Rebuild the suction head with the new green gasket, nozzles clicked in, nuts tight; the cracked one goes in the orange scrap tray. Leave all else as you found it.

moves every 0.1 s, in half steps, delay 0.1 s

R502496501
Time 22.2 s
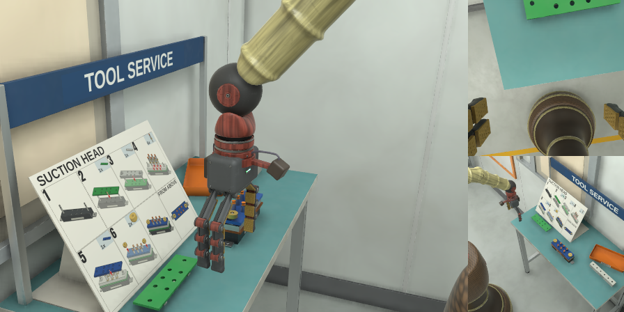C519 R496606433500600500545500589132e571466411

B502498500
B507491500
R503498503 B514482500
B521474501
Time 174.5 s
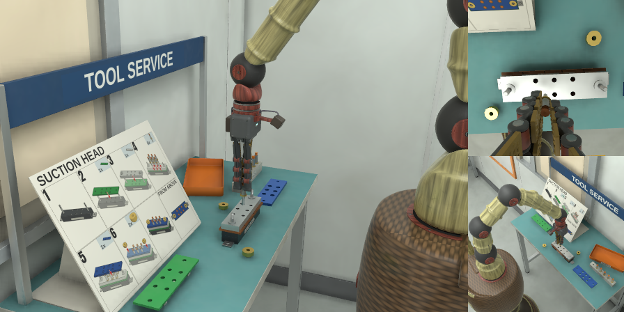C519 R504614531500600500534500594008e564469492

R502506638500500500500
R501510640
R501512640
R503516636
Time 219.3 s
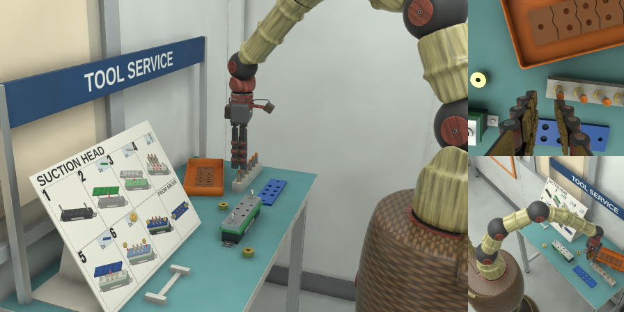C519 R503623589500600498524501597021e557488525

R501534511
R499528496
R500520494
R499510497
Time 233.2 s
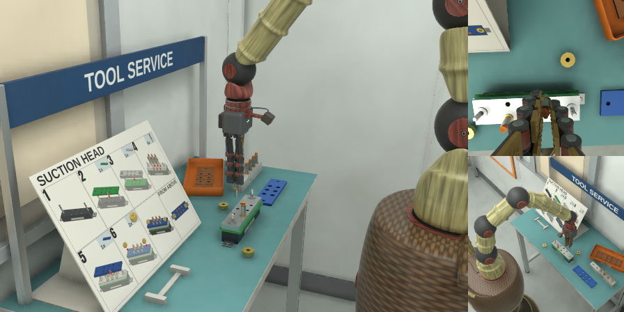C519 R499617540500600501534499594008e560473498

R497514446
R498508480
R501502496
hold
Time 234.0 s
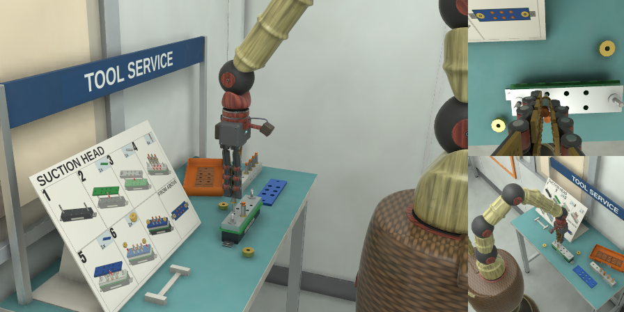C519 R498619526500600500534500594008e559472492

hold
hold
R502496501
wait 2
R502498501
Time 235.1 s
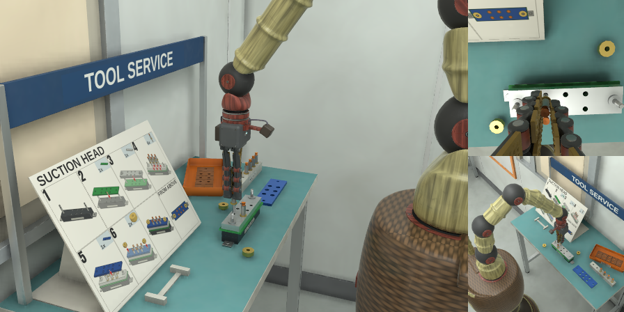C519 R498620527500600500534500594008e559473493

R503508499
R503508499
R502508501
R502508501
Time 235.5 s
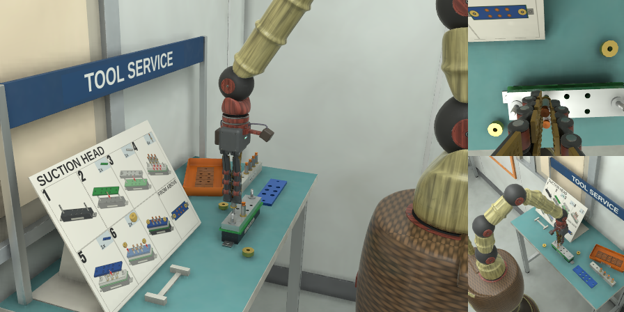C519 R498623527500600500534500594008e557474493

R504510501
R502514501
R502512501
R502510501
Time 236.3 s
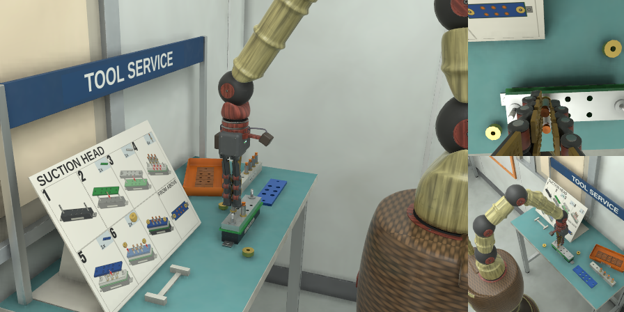C519 R498626527500600500534500594008e555476495

R502512501
hold
R502506501
R502502501
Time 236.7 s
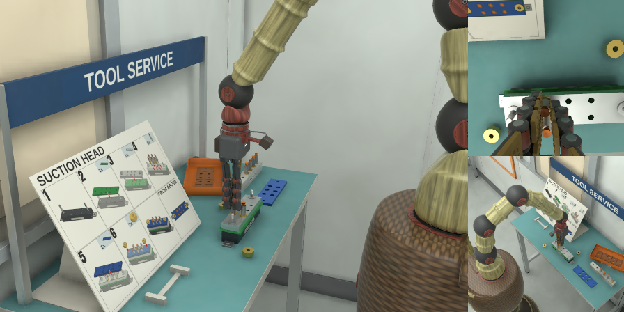C519 R498627527500600500534500594008e554477495

R502500501
hold
hold
R503496499
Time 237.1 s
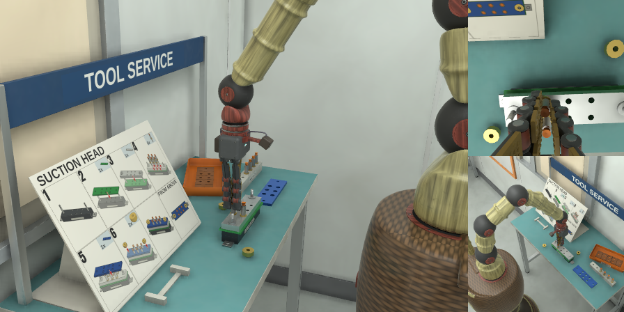C519 R498627527500600500534500594008e555476495

hold
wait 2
R502496501500500500512
hold
hold
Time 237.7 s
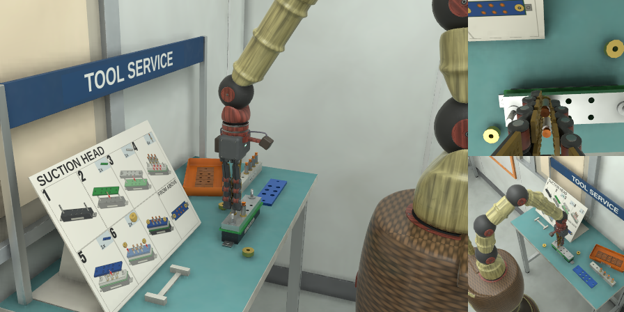C519 R498627527500600500534500594008e555476494

hold
hold
hold
R504494501
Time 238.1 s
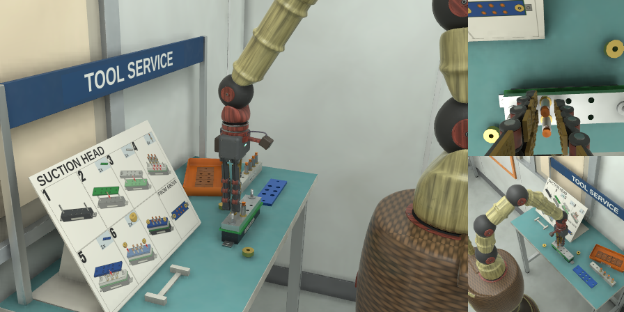C519 R498627527500600500534500594021e555476494

R504474501
R503452503
R505444523
R509456547
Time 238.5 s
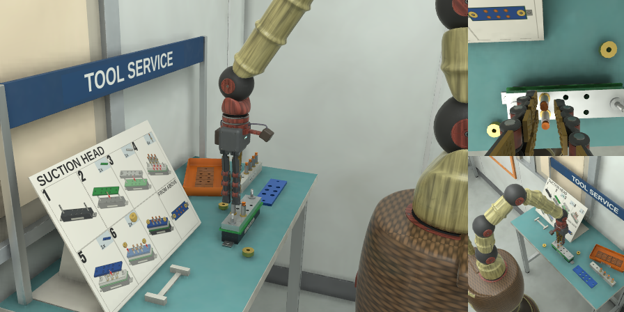C519 R498621528500600500534500594021e558474493

R514476585
R516494615
R520504629
R521506632
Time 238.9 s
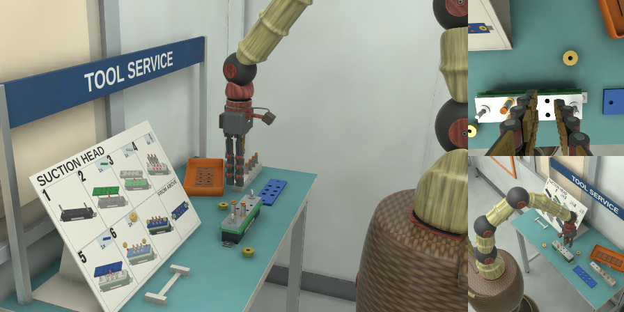C519 R500617546500600499534501594021e560474500

R521504632
R521504632
R519506631
R519506631
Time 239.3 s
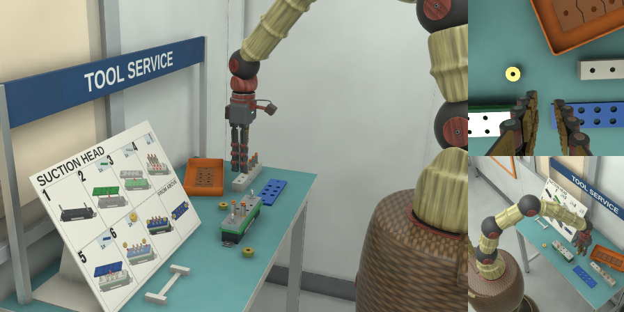C519 R504619574500600499534501594021e559480514

R520508629
R518508627
R515520604
R512532576
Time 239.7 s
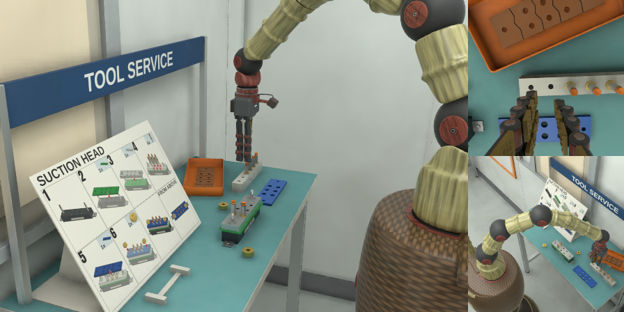C519 R508621601500600499534501594021e559490530

R506540538
R502536511
R499528496
R500522494
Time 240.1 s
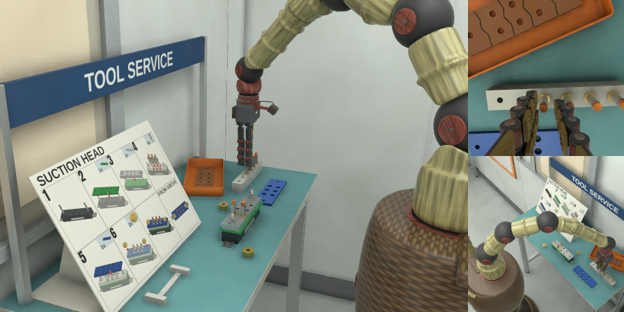C519 R509629609500600499534501594021e558499538

R501512496
R501504498
hold
hold
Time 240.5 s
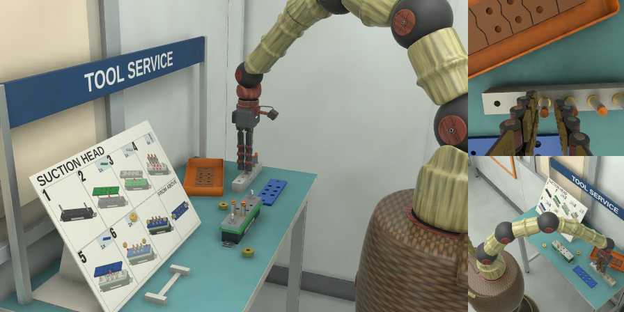C519 R509632609500600500534500594021e557501538

hold
hold
R501496496
R500494494
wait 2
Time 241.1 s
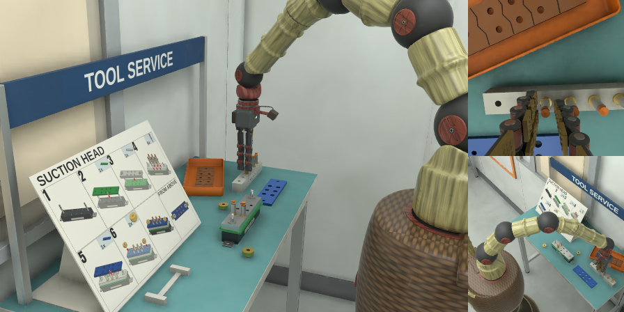C519 R508632608500600500534500594021e557500538

hold
R501498498500500500479
hold
hold
hold
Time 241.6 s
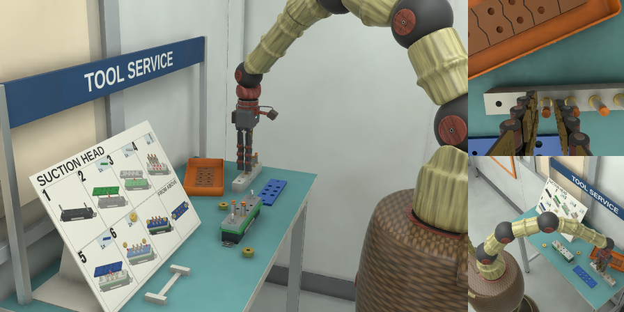C519 R508632608500600500534500594021e557500538

hold
hold
hold
hold
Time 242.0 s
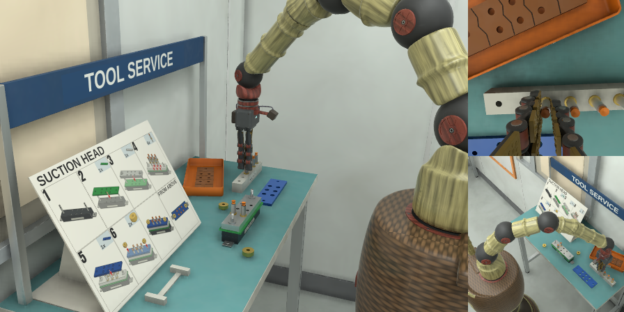C519 R508632608500600500534500594010e557500538

hold
hold
R501492496
R501466496
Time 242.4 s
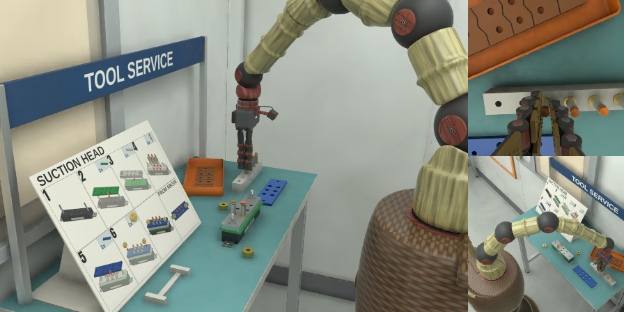C519 R508632608500600500534500594009e557500538

R500438494
R501428473
R500438445
R498454411
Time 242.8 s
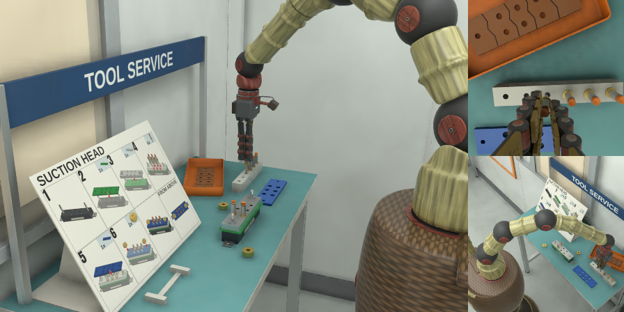C519 R508623606500600500534500594009e559494534

R497466385
R497474370
R497476366
R499476367
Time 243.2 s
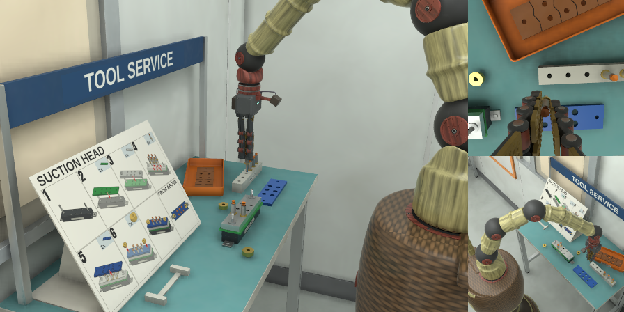C519 R508616585500600501534499594009e561482520

R498478368
R496482368
R496490368
R498506375
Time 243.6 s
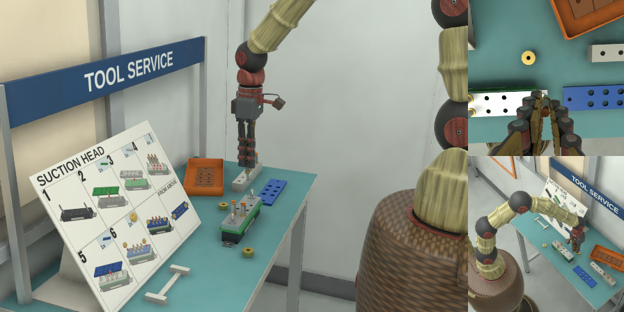C519 R507612558500600501534499594009e565472504

R499522386
R498532417
R500534451
R501522479
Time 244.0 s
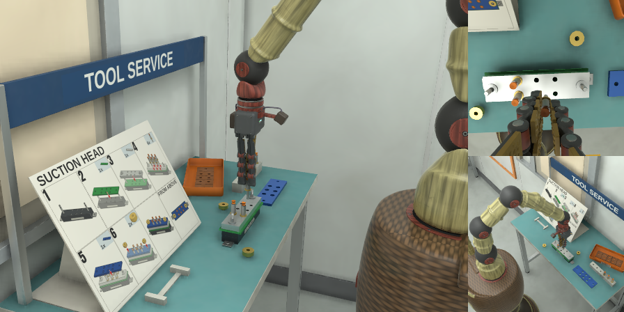C519 R507616535500600501534499594009e565469494

hold
R504496501499502502500
hold
hold
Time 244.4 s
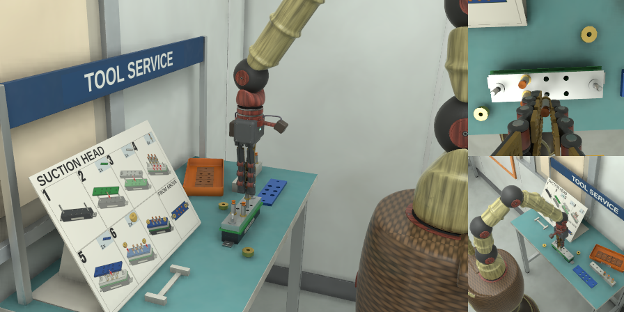C519 R507619532500600500534500594009e564470494

R500500500
R500502500499500502500
R502504501
R504506499
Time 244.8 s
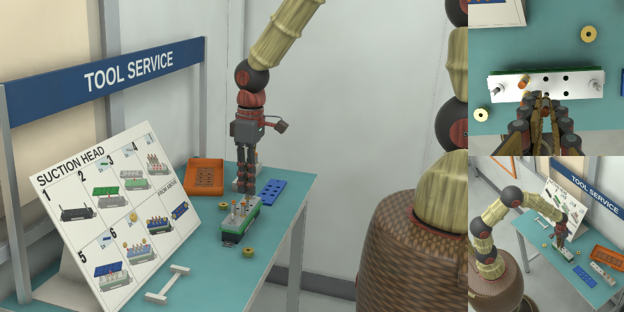C519 R507619532500600500535500594009e564471494

R503508499
R503508499
R502508501
R503510499
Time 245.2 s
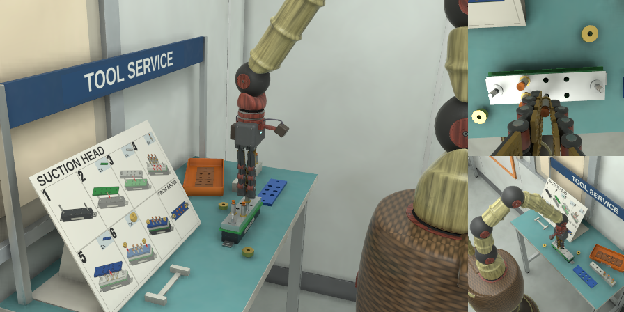C519 R507621532499600500535500594009e563471495

R501510498
R501508498
R503510499
R503512499
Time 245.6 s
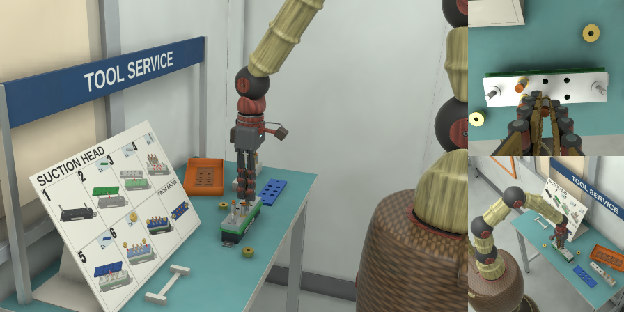C519 R507623532499600500535500594008e562473495

R503512499
R503510499
R503512499
R503516499
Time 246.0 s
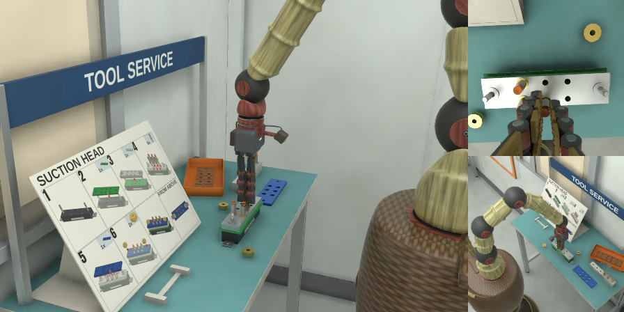C519 R507625532499600500535500594008e561474496

R503518499
R503518499
hold
hold
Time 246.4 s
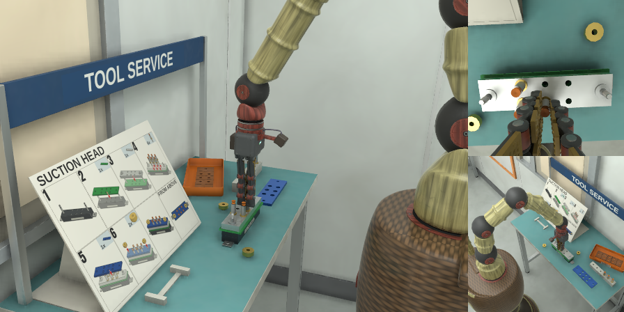C519 R507627532499600500535501594008e560475497

R501502498
R501498498
R501496498
hold
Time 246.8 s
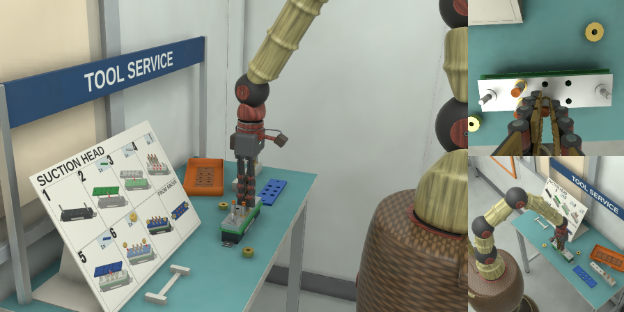C519 R507627532499600500535500594008e560475497

hold
R503496499499500502512
hold
hold
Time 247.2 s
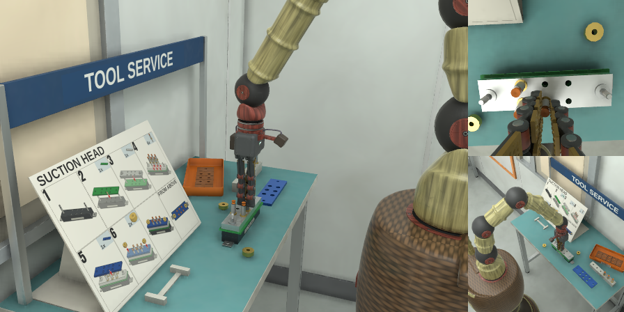C519 R507627532499600500535501594009e560475497

R501496498500500500500
hold
hold
R503490499
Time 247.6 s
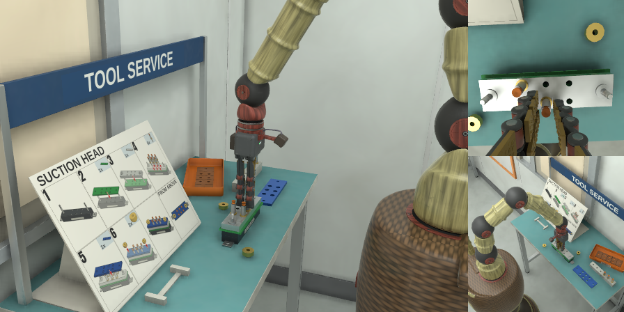C519 R507627532499600500535501594021e560475497

R503466499
R504446508
R504446533
R506462563
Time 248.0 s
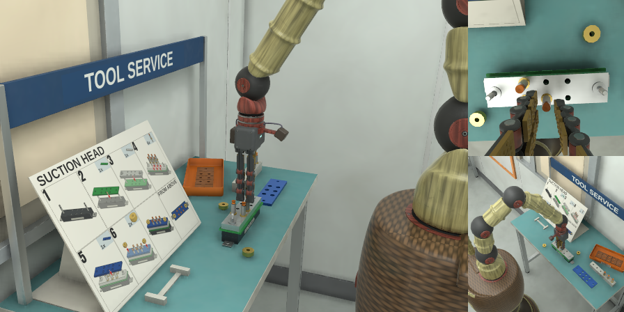C519 R507622532499600500535501594021e563472495

R507482599
R509498623
R511504637
R513506637
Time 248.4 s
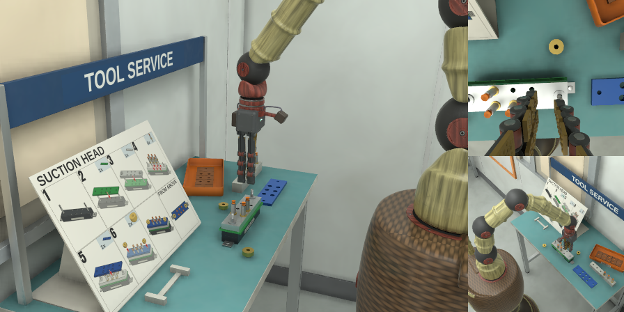C519 R507617551499600499535501594021e564473503

R511504635503500499500
R511504635
R510506634
R510506634
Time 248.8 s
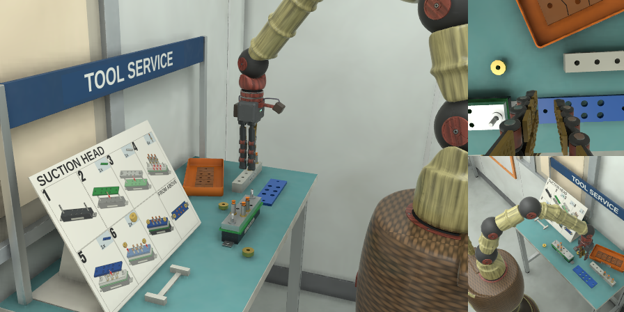C519 R509619579500600499535501594021e562481519

R510506634
R511512624
R508524600
R505534567
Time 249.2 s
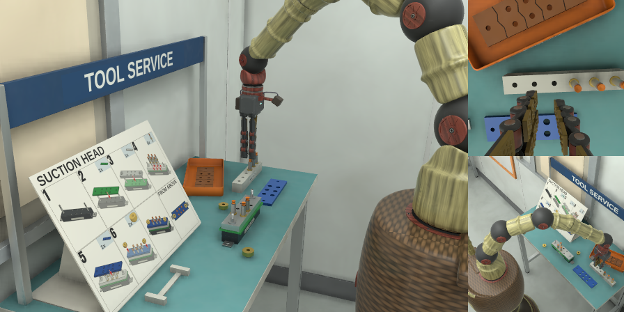C519 R511621607500600498535502594021e561493535

R502538530
R500534506
R499528496
R499518496
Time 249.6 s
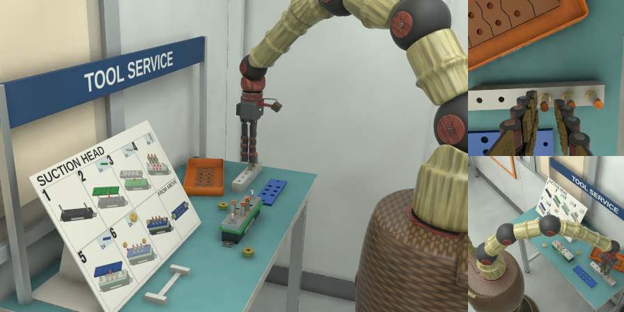C519 R512629616500600499535501594021e559502542

hold
R501500498
hold
hold
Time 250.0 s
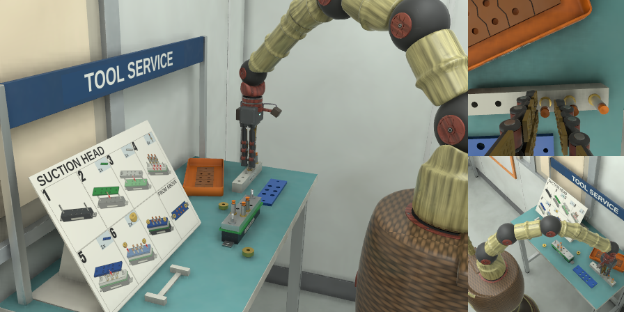C519 R512632616500600500535500594021e559504542

R501496496500500500479
hold
hold
hold
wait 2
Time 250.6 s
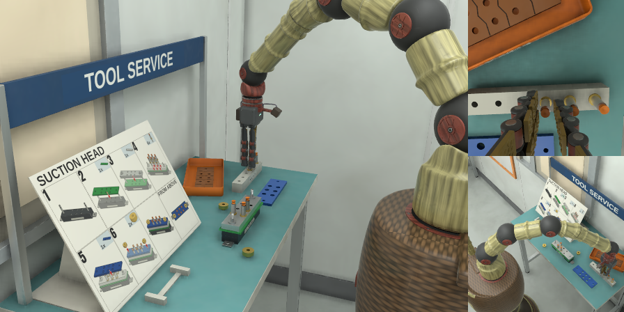C519 R512632616500600500535500594016e559504542

hold
hold
hold
hold
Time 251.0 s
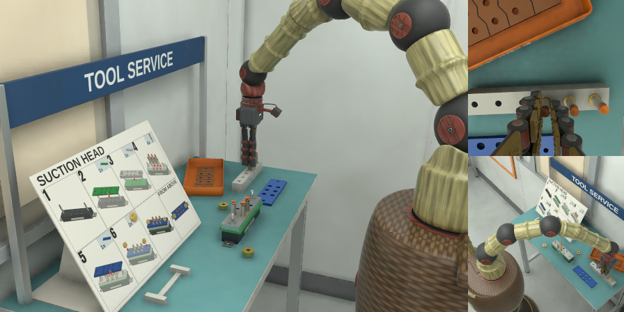C519 R512632616500600500535500594009e559504542

R501486498
R501460498
R499436489
R495432465
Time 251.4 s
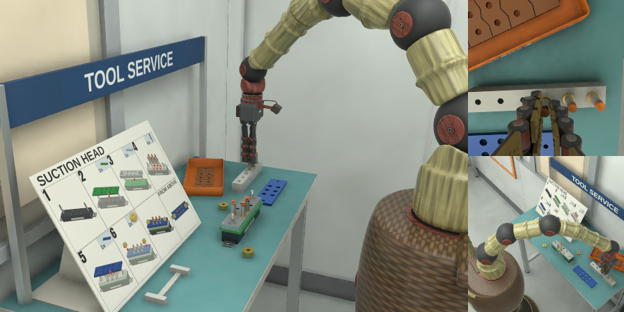C519 R512627616500600500535500594009e559502541

R492448430
R487468396
R482482372
R482490361
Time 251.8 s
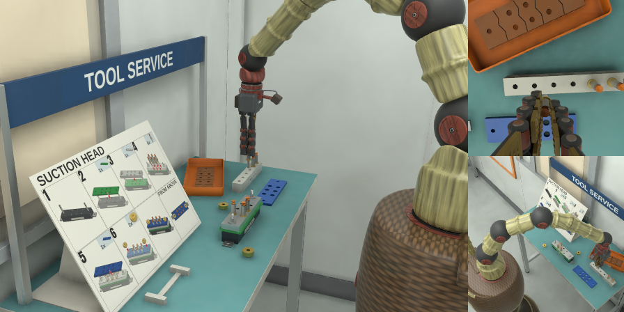C519 R509619600499600500535500594009e561491532

R482490361
R482492361
R482492359498500499500
R482490359
